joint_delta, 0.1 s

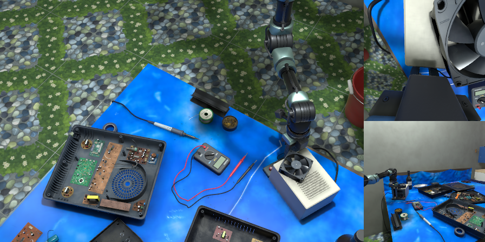R joints -44 -1 -39 100 1 -95 -23, 88 342 686, -2 7 -100, 95 30 0, 20. Torso joints 592. Camera 529 906 1916, -7 -53 -84, -98 20 -4

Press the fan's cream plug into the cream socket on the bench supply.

R500501500499500499500500
